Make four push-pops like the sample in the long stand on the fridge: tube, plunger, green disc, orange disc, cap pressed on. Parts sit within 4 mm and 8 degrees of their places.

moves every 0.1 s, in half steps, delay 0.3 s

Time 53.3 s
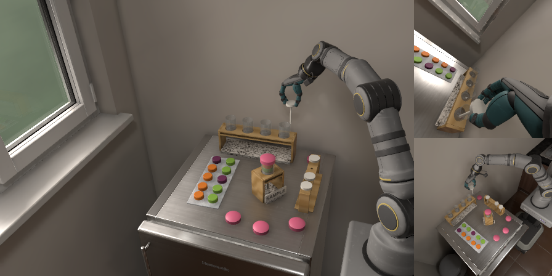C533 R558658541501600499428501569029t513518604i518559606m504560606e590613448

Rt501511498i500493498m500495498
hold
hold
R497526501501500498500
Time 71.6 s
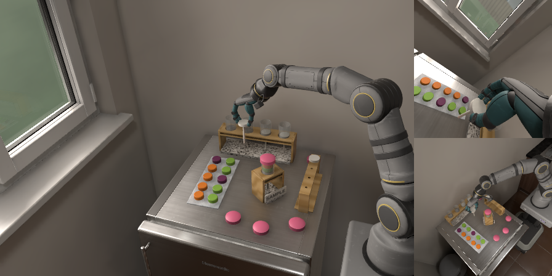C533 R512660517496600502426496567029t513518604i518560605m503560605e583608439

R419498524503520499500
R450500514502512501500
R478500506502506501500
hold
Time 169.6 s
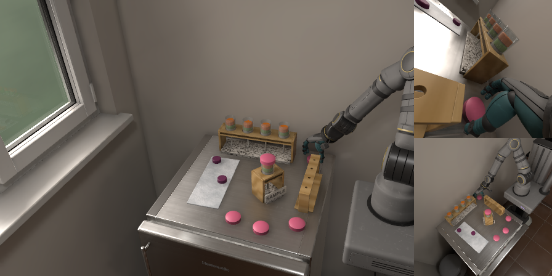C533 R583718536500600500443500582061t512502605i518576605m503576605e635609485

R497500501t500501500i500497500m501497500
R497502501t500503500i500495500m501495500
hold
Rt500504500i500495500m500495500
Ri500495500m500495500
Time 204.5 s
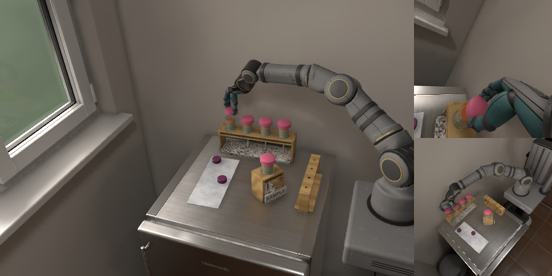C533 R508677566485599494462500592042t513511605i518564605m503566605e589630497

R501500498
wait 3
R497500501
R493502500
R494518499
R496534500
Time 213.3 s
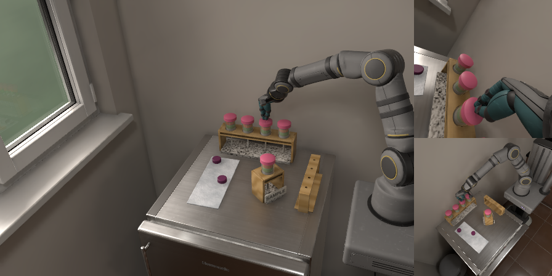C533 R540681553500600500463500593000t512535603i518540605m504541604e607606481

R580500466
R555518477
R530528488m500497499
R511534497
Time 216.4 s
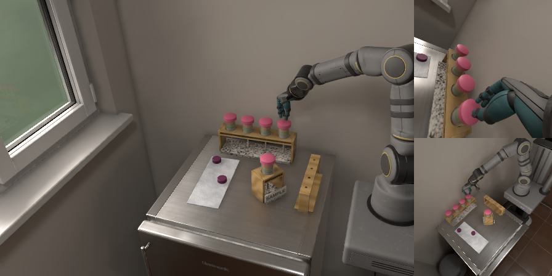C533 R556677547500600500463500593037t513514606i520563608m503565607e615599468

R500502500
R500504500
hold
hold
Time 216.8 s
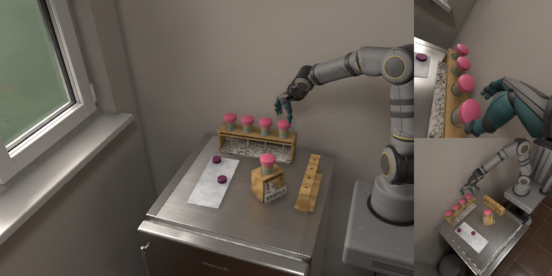C533 R556677547500600500462500593060t513503604i518576605m503576605e615599468

R499502502
R499504502
hold
R500504500
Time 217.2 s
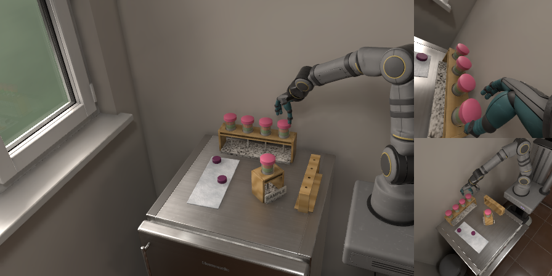C533 R556678547500600500462500593061t513502604i518576606m503576605e614599469

R500512500
R500522500
R500530500
R498528499
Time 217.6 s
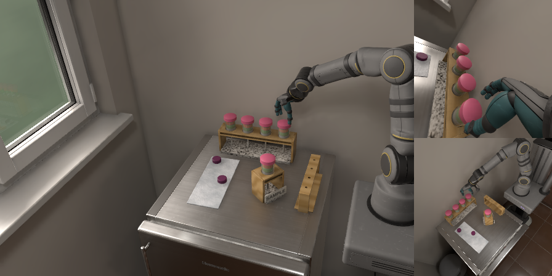C533 R556679547500600500463500593061t513502604i518576606m503576605e614599469

R500520500
hold
hold
hold
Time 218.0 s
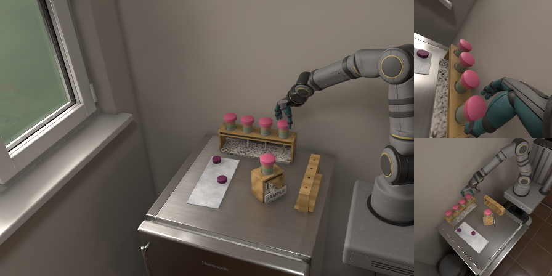C533 R556683546500600500462500593061t513502604i518576606m503576605e614600471

hold
hold
R499500502
R498500503
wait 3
Rt500503500i500498500m500497500
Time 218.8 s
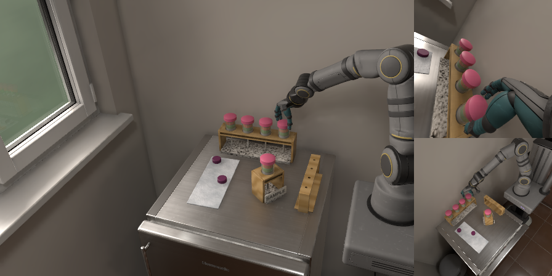C533 R556684547500600500463500593061t513502604i518576606m503576605e614600471

R501502503t500505500i500496500m500495500
Rt500505500
Rt500505500i500496500m500495500
Rt500505500i500496500m500495500
Ri500496500m500495500
Rt500504500i500496500m500495500
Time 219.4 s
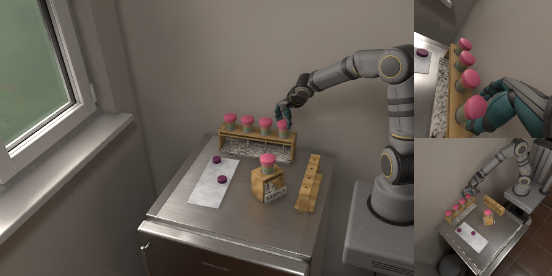C533 R556684547500600500462500593052t513507604i518572606m503571605e614600472

R500498500t500499500i500496500m501500500
R500492500i500495500m500501500
R498488499t500504500i500498500m500499500
R497488501t501514499i500494499m500495499
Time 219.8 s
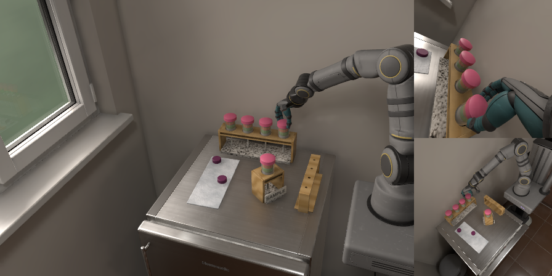C533 R556684547500600500462500593046t513509605i518568606m503567605e614600471

Rt501523496i500489498m500492498
Rt501523496i500487498
R500498500t501523495i499485497m500491498
Rm501490498
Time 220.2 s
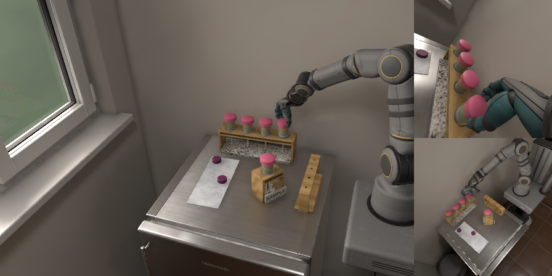C533 R556682547500600500463500593043t513511605i518566605m503567605e614600471

hold
hold
R499512502t501517497i500489498m500493499
R500520500t500506500i500496500m500498500
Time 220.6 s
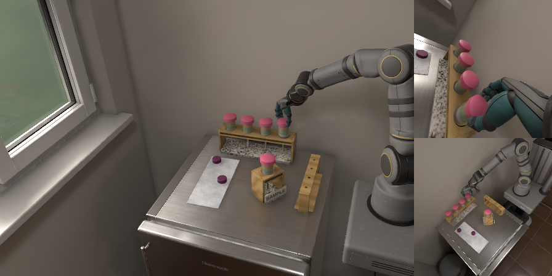C533 R556682547500600500463500593042t513511604i518566605m503566605e614600471

R500520500t500499500i500501500m500501500
Rt500499500i500502500m500501500
Rt500499500i500502500m500502500
Rt500499500i500502500m500503500
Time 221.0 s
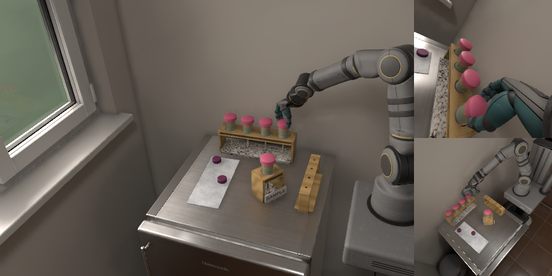C533 R556684547500600500462500593044t513510605i518566605m503567605e613600472

Rt500495500i500506500m500506500
R497496501t500492500i500508500m500508500
R497476501t500494500m500506500
R491454504t500498500
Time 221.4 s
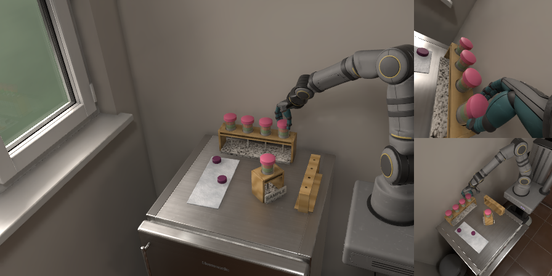C533 R556685547500600500463500593050t513507605i518570605m503570605e613601472

R462444513e501504510
R430450524
R411484533
R415518533
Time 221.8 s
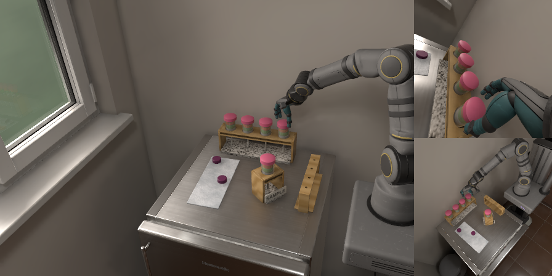C533 R554679548500600500463500593061t513502605i518576605m503576605e614600471

R445544523
R474548513
R494534503
hold
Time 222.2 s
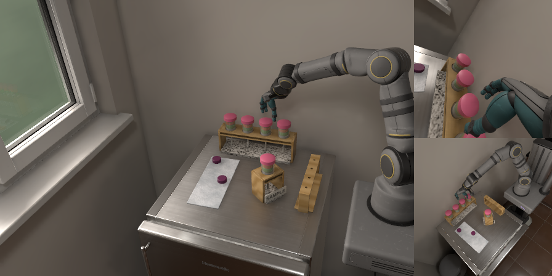C533 R540679553501600499463501593061t513502605i518576605m503576605e608606481

hold
hold
hold
R501502503t500505500i500495500m500495500
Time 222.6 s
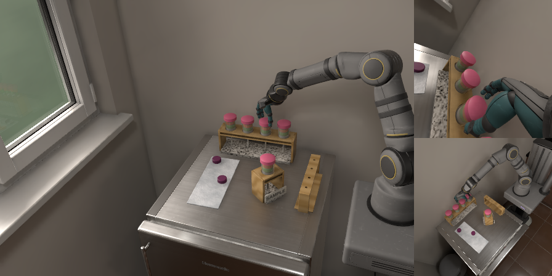C533 R540684553500600500463500593061t513502605i518576605m503576605e607607483

hold
Rt500505500i500495500m500495500
R500500500t500504500i500495500m500495500
Rt500504500i500495500m500495500
Rt500504500i500495500m500495500
Rt500499500i500495500m500495500
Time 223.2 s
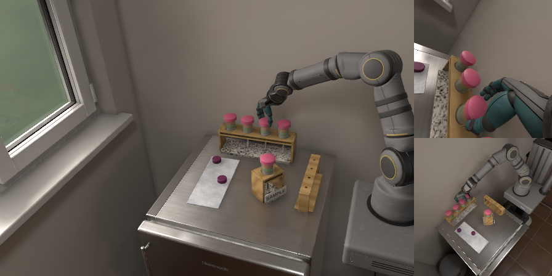C533 R540684553500600500463500593051t513507605i518571605m503571605e607607483

Rt500503500i500498500m500499500
R500494500t501513499i499494499m500498499
R500488500t501523497i499490499m500496499
R500488500t501524496i499487498m500494499
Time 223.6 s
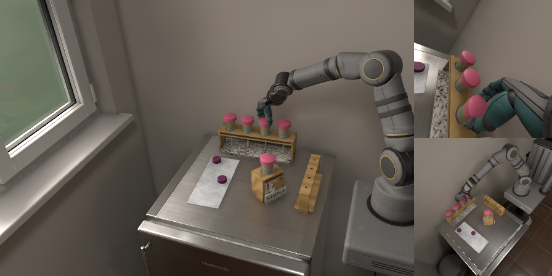C533 R540684553500600500463500593046t513508605i518566605m503566605e607607483

Ri500485497m501491498
Ri500484497m501490498
hold
Rt502522495
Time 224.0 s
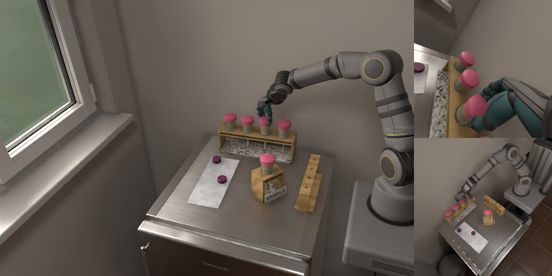C533 R540683553500600500463500593043t513512605i518567606m503567605e607607482

Rt501517497i499489498m500493498
R500506500t500506500i500496500m500498500
R500514500t500499500i500501500m500501500
R500514500i500502500m500502500
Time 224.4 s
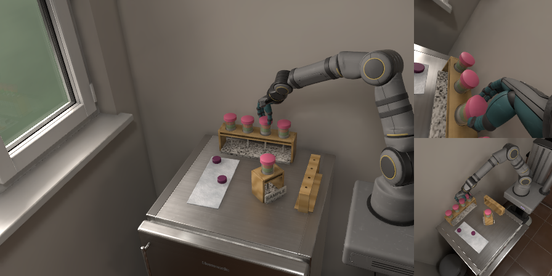C533 R540682553500600500463500593042t513511605i519566605m503566605e607607482

Rt500499500i500502500m500502500
Rt500499500i500502500m500503500
R499502502t500495500i500506500m500505500
Rt500493500i499508500m500507500
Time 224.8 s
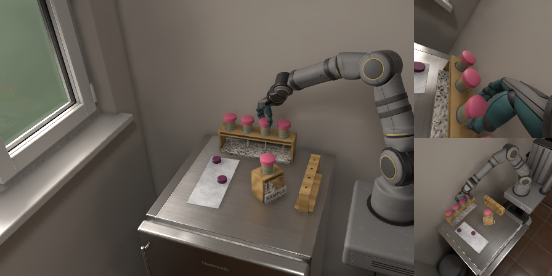C533 R540684553500600500462500593047t512509605i519568605m503568605e607607483

R499496502t500495500
R499478502
R491458504
R460450513
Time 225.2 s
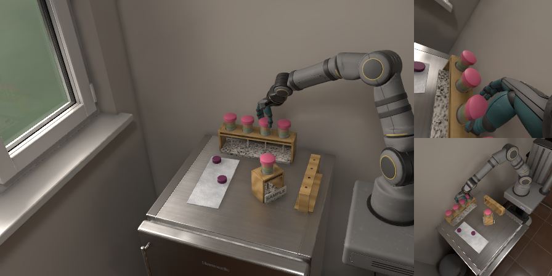C533 R540684553500600500462500593060t512503605i518575606m503575605e607607483

R426458526
R410488535
R416518532e445560549
R446538521
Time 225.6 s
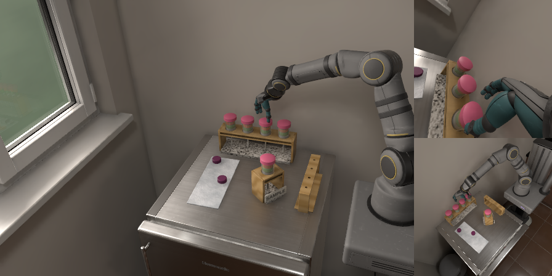C533 R534677555500600500463500593061t512502605i518576605m503576605e605609484

R473544510
R494532503
hold
hold
